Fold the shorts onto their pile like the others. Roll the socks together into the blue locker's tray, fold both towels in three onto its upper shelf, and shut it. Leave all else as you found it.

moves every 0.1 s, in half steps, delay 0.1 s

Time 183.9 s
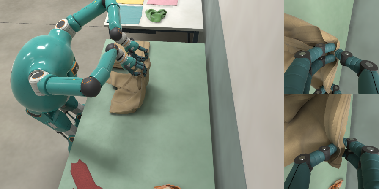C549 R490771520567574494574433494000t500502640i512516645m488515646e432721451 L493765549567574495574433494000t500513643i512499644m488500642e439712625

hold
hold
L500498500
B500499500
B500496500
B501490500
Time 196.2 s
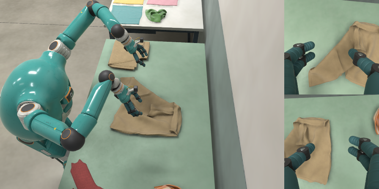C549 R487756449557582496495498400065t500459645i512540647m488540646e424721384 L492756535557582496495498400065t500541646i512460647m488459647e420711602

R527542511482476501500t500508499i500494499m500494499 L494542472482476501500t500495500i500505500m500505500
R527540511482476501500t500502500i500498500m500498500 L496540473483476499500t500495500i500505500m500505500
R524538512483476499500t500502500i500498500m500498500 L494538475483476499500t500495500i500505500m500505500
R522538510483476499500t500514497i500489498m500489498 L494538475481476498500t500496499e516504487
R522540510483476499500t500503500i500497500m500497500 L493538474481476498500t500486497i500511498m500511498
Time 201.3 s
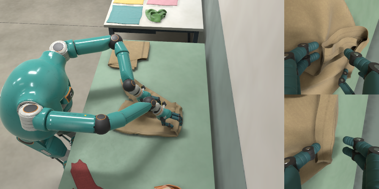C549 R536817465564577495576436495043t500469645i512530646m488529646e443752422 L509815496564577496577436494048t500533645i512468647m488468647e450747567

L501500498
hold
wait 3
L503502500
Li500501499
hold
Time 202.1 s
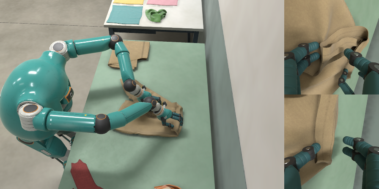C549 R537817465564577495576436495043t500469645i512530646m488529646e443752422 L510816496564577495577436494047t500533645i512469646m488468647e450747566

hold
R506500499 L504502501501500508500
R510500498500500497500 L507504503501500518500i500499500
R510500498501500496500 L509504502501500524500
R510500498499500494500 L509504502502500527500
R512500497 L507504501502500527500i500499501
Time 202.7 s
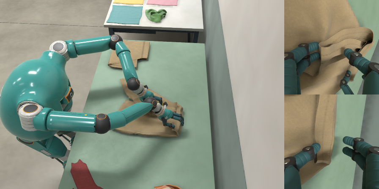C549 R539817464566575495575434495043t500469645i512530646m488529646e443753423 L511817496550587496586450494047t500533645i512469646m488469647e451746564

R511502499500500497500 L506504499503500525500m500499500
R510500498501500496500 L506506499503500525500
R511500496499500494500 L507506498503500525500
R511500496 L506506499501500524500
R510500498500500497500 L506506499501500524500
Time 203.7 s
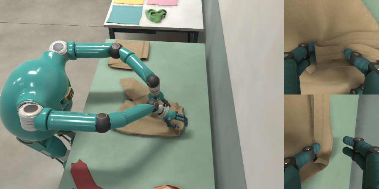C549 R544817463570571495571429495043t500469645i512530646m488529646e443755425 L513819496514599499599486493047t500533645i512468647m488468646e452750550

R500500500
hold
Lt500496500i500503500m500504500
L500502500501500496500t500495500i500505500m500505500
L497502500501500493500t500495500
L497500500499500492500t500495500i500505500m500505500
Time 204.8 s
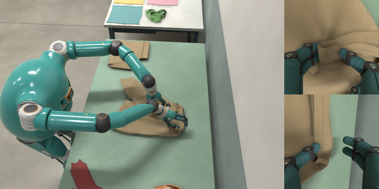C549 R544817463571571495570429495043t500469645i512530646m488529646e443755425 L511819496524597498597476493027t500522646i512478646m488478646e452748555

L497502500499500489500t500495500i500504500m500504500
L497502500500500490500t500495500i500504500m500504500e498490512
L497500500499500492500t500495500i500504500m500504500
L499500502499500492500t500495500i500504501m500504501
L497502500499500492500t500494500i500504500m500504500
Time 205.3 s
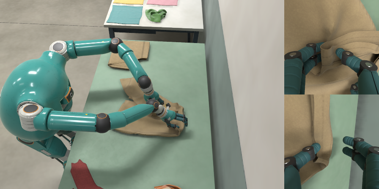C549 R544817463571571495570429495043t500469645i512530646m488529646e443755425 L511819496532595497594467493014t500515646i512483647m488484647e452746559

L497502500499500492500t500494500i500505500m500505500
L497502500499500492500t500494500i500506500m500506500
L497500500499500492500t500494500
L497500500499500492500t500494500i500505500m500506500
L497500500499500492500t500493499i500506499m500507499
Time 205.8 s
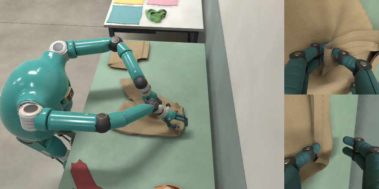C549 R544817463571571495570429495043t500469645i512530646m488529646e443755425 L510819496541591497591459494002t500508647i512489647m488489648e451746562

Lt500493499i500506499m500507499
Lt500496498i500507499m500508499
Li500507499m500503499
Li500508499
Li500508499
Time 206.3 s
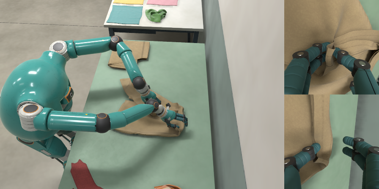C549 R544817463571571495570429495043t500469645i512530646m488529646e443755425 L510819496542591496591458494000t500509647i512492648m488491648e451746562

Lt500490496i500507497m500509497
Lt500479489i500515492m500518492
Lt500469481i500523486m500526487
Lt500467478i500525485m500527485
hold
Lt500469480
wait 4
L502502501
hold
hold
hold
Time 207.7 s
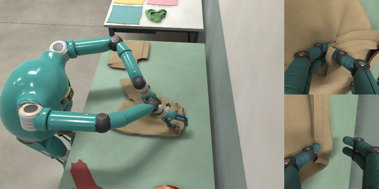C549 R544817463571571495570429495043t500469645i512530646m488529646e443755425 L510819496542591496591458494000t500506646i512494647m488494647e451746562

L499490504503504500500
L499480507504508498500
L499474507504508498500
L498474506504508501500t500470480
L498474506504508501500
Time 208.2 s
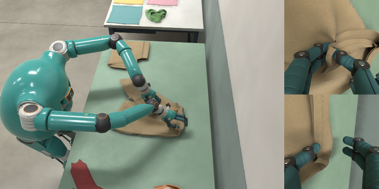C549 R544817463571571495570429495043t500469645i512530646m488529646e443755425 L510814498542591497590458487000t500506646i512494647m488495647e451743564

L497474507503508500500
L498474509503510500500
L499474507504510501500
L499474507504508501500
L498476506503506500500
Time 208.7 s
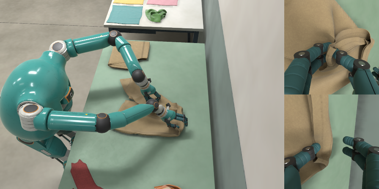C549 R544817463571571495570429495043t500469645i512530646m488529646e443755425 L509806500542591497588459478000t500506646i512494647m488495647e450739567

L497486503503504500500
L499494502
hold
hold
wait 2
L503494512504510498500
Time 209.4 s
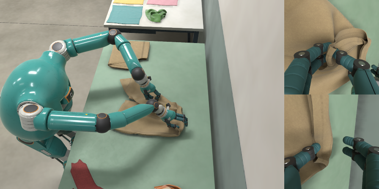C549 R544817463571571495571429495043t500469645i512530646m488529646e443755425 L509805501542591497588459476000t500506646i512494647m488495647e449738567

L507488526508518496500
L509486533509520495500e490482525
L508486532509522495500
L507486529510522498500
L508486532510520498500
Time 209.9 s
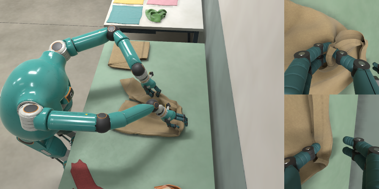C549 R544817463571571495570429495043t500469645i512530646m488529646e443755425 L511802508544589497580459457000t500506646i512494647m488495647e447734574

L509486530509520495500
L509488530509520495500
L512494533512522497500
L515502535512524497500
L520506536514526496500
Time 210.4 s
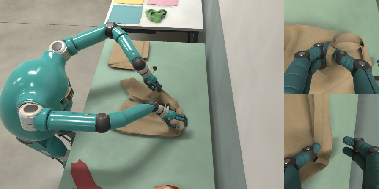C549 R544817463571571495571429495043t500469645i512530646m488529646e443755425 L515800518547588496566462435000t500506646i512494647m488495647e444733580

L520506536514526496500
L520506536515524497500
L520506536512524497500
L520506536512526497500
L518506535512524497500
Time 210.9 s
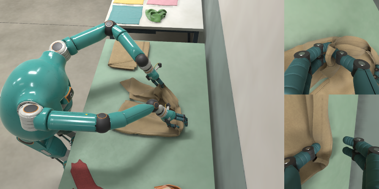C549 R544817463571571495571429495043t500469645i512530646m488529646e443755425 L520801528549587496547469417000t500506646i512494647m488495647e442734585

L511502522510514498500
L503500505
hold
L500500500
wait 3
R499500494t500499500 L501500496500502500500 B500500502
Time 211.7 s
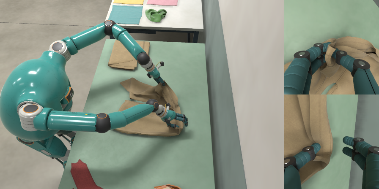C549 R544817463571571495571429495043t500469645i512530646m488529646e443754425 L521801530550587497544471415000t500506646i512494647m488495647e442734585

R497500488500502500500 L502500488 B501500504
R495500481500504500500t500499500 L502500481500504500500 B501500507
R494502472500504500500t500499501 L504500475500504500500 B501499510
R492502465500506500500 L504500470500504500500e509494479 B502499513
R490500458500506500500 L503498464500506500500 B502499516
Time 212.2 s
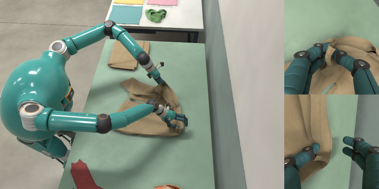C549 R544817463571571495570429494044t500469646i512530646m488529646e445753423 L521802529550587496544471415000t500506646i512494647m488495647e441734584

R488500454500506500500 L506498461500508500500 B502499518
R486500450499508502500 L504502457500508500500 B502499520
R486500448499510502500t500501500 L505500453500508500500 B503499521
R485502445500510500500 L507500449500510500500 B503499522
R485502442500508500500 L507500449500510500500 B503498523
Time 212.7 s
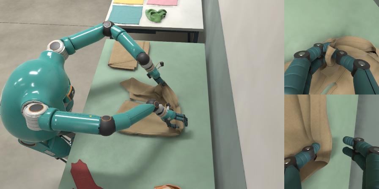C549 R543817463570571494571429495043t500469646i512530646m488529646e451751418 L521801530550587496544472415000t500506646i512494647m488495647e439735583

R485500442500508500500 L504500450500510500500 B503498523
R487500443500508500500 L506498451500508500500 B503499522
R485502445500510500500t500500499 L506500451500508500500 B503499521
R486500450500508500500e492486465 L507500457498508499500 B503499520
R488500454500508500500t500499499 L505500458498508499500 B502499519
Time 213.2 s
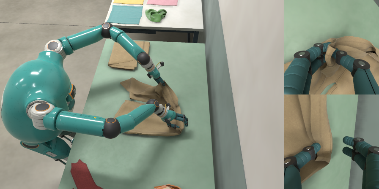C549 R544817463571571495571429495043t500470646i512530646m488529646e456748414 L521802530549587496544472415000t500506646i512494647m488495647e437736581

R491498460500506500500 L503500464500506500500 B502499517
R490502464500506500500 L502500468500506500500 B502499514
R494500469 L504498475500506500500 B502499512
R495502478499504502500 L503500480 B501499509
R496500486t500500501 L502500488 B500500506
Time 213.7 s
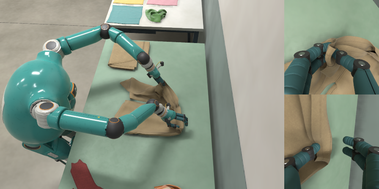C549 R544817463570571495571429495043t500469645i512530646m488529646e459747412 L521802530549587496544471415000t500506646i512494647m488495647e436737580

R498498493 L499498494501502498500
Rt500500501
L500500500500500500500
hold
hold
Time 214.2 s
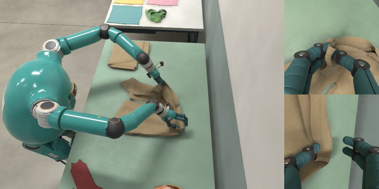C549 R544817463570571495571430495043t500469646i512530646m488529646e459746412 L521801530550587496543471415000t500506646i512494647m488495647e435737580

hold
R490496500500500503500t500494500i500506500m500506500 L502492501501502498500
R481492498t500486499i500511500m500512500 L503484503503506497500
R480488497500500503500t500485499 L502478504505508497500
R478490498501500506500t500491499i500507500 L502480504505506497500
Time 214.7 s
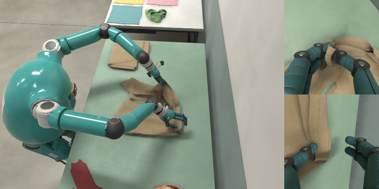C549 R540815463569573495572431495065t500457645i512539646m488539646e459745410 L521798530551586496539473412000t500506646i512494647m488495647e435736581

R478492498t500496500 L503480505504506495500
R481490498502500504500 L505480507503506497500
R485484496501500506500t500502500 L506474505503506497500
R488478493499500507500t500503500 L506468505504506495500
R490476490501500508500 L508464506505506494500
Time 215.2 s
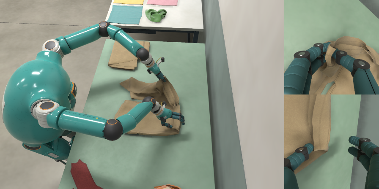C549 R536811461565576495576435495067t500457645i512541646m488541646e457741407 L523791532554584496533474409000t500505645i512494647m488495647e434733582

R490476490501500508500 L508464506505506494500
R490478490501500508500 L507466508504506495500
R490476490501500508500 L508466509504508495500
R490476490501500508500 L509466508504508495500
R490476490501500508500 L508466506504506495500
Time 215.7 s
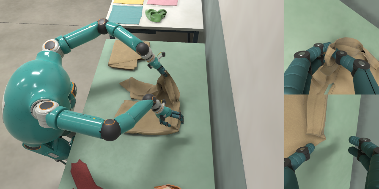C549 R533805458559581496581441494066t500458645i512541646m488541646e456737403 L525782534558581496526476407000t500505645i512494647m488495647e433729583

R490478490501500508500 L507466508504506495500
R490476490499500507500 L507466508504506495500
R490476490499500507500 L508464506504506495500
R492478491502498507500 L508466506504506495500
R496488492 L505480504
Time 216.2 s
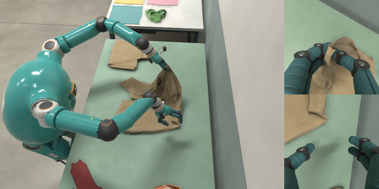C549 R531799456554584497584446494066t500458645i512541646m488541646e454733401 L527773536561579495521478405000t500505645i512494647m488495647e432726584

R500496497500500503500
L500500500
L500500500501500498500
hold
hold
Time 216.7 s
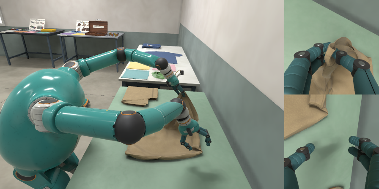C526 R568638412553585497585447494066t500458645i512541646m488541646e491572357 L565612492562579496520479404000t500505645i512494647m488495647e469565540

hold
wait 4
R498510512501490496500t500505500i500495500m500495500
R497518523501478493500
R496522527501474493500t500505500i500495500m500495500
R495522529502474491500t500505500i500495500m500495500
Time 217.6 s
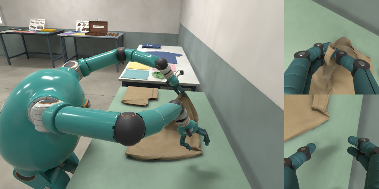C526 R567641416556583504583444504057t500462645i512537646m488537646e491574356 L565612492562579496520479404000t500505645i512494647m488495647e469565540

R495524529502472491500t500508500i500494500m500494500 L500498500
R496522527501472493500t500502500i500498500m500497500
R498522529501474493500t500510498i500492499m500492499e500510497
R496522530502474491500t500498500i500501500m500501500e502506501
R496524530503474493500e500512497
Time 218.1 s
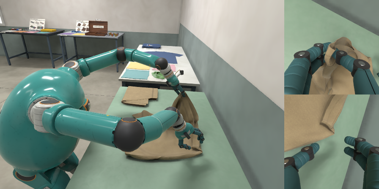C526 R566647423559579518576439522043t500470644i512530646m488530646e491577355 L565612492562579496520479404000t500505645i512494647m488495647e469565540

R498522529503472493500
R496524527501472493500
R497520526501476493500
R498512516501486496500
hold
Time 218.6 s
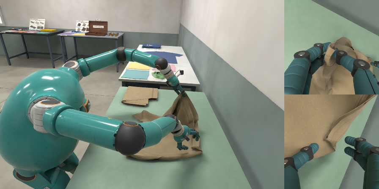C526 R565653431557575533565434538050t500466645i512533646m488533646e491581355 L565612492562579496520479404000t500505645i512494647m488495647e469565540

R500500500
hold
hold
hold
R507504503
R515508507
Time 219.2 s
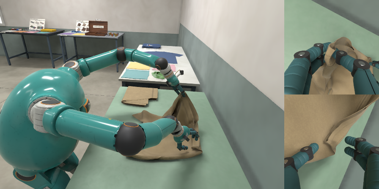C526 R566653432557575534564433538050t500466645i512533646m488533646e492581355 L565612492562579496520479404000t500505645i512494647m488495647e469565540

R515510510
R515510510
R517510508
R517508508
R516504505
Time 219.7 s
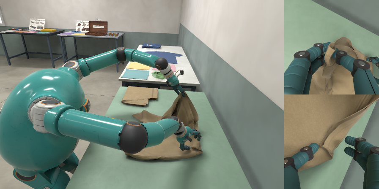C526 R570656434557575534564433538050t500466645i512533646m488533646e494584360 L565612492562579496520479404000t500505645i512494647m488495647e469565540

R515502504
R515500504
R515498504
R513500506
R515500504
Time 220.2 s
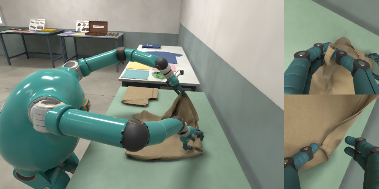C526 R574656435557575534564433538050t500466645i512533646m488533646e495585363 L565612492562579496520479404000t500505645i512494647m488495647e469565540

R515500504
R515498504
R515500504
R515500504
R515500504
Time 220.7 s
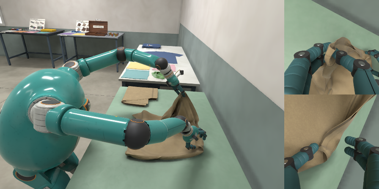C526 R579656437557575534564433538050t500466645i512533646m488533646e496586366 L565612492562579496520479404000t500505645i512494647m488495647e469565540

R513500506
R507500503
hold
hold
R501504498498500506500t500504500i500496500m500496500
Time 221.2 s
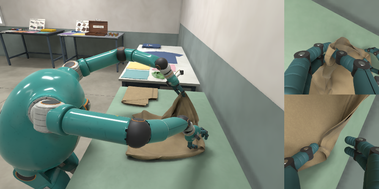C526 R580656437557575534564433538050t500466645i512533646m488533646e496586368 L565612492562579496520479404000t500505645i512494647m488495647e469565540

R503506500493500512500i500495500
R503506502490500515500t500504500m500496500e508492532
R500506503490498515500t500504500i500495500m500496500
R499504502492500517500t500504500i500495500m500496500
R497504500491500518500t500504500i500495500m500496500
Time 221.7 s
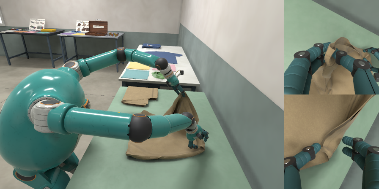C526 R580658437545585527573447543037t500472645i512526646m488527646e498586375 L565612492562579496520479404000t500505645i512494647m488495647e469565540

R497504500490500515500t500504500i500495500m500496500
R497506500490500515500t500504500i500495500m500496500
R500506500490500515500t500504500i500495500m500496500
R497504500492500517500t500504500i500495500m500496500
R496502499t500504500i500495500m500496500
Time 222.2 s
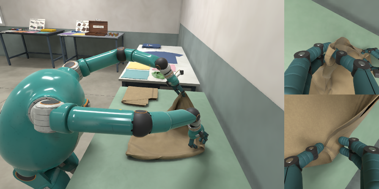C526 R579659437532593520580462547025t500478645i512519646m488521646e499588385 L565612492562579496520479404000t500505645i512494647m488495647e469565540

R496502499t500504500i500495500m500496500
R495502496t500504500i500495500m500496500
R494504495t500504500i500495500m500496500
R495504496t500504500i500495500m500496500
R495504496t500504500i500495500m500496500
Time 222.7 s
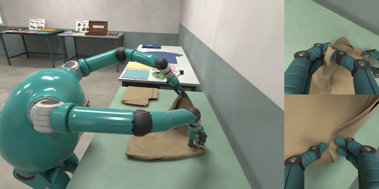C526 R578660436532593519580462547013t500484645i512512647m488516646e499588384 L565612492562579496520479404000t500505645i512494647m488495647e469565540

R495502496t500504500i500495500m500496500
Rt500504500i500495500m500496500
R498500499t500504500i500495500m500495500
Rt500504500i500495500m500495500
Rt500504500i500495500m500495500
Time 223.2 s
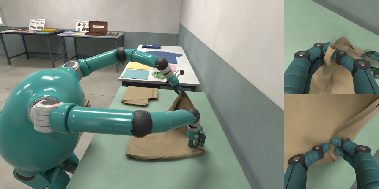C526 R577660435532593519580462547002t500489645i512505647m488511647e499587382 L565612492562579496520479404000t500505645i512494647m488495647e469565540

Rt500504500i500495500m500495500
Rt500505500i500496500m500494500
Rt500505500m500494500
Rt500505500m500494499
Rt500506499m500493499
Rt500507497i500494497m500493497
Rt500518490i500485492m500483492
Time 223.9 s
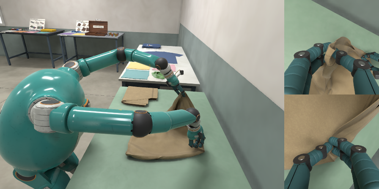C526 R577660435532593519580462547000t500494646i512502647m488506648e499587382 L565612492562579496520479404000t500505645i512494647m488495647e469565540

Rt500528482i500477487m500475486
Rt500530480i500476486m500473485
hold
Ri500480487
R498500499
R497490495500502500500
R495478491500506497500
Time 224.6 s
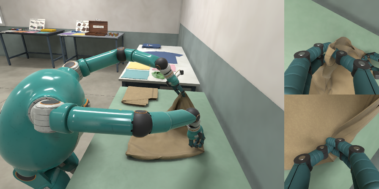C526 R577660435532593519580462547000t500496645i512497646m488505647e499587381 L565612492562579496520479404000t500505645i512494647m488495647e469565540

R493470487501508496500
R493470487504508495500
R493472487504508495500
R493472487501508496500
R493472487501508496500
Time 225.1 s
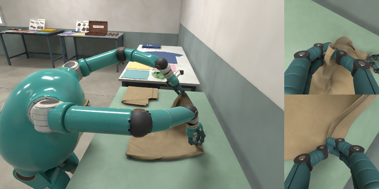C526 R575652432538591518581458540000t500496645i512497646m488505647e498580374 L565612492562579496520479404000t500505645i512494647m488495647e469565540

R492470488502508497500
R492472488502508497500
R493472487502506497500
R494472488501506496500
R493474489501508496500
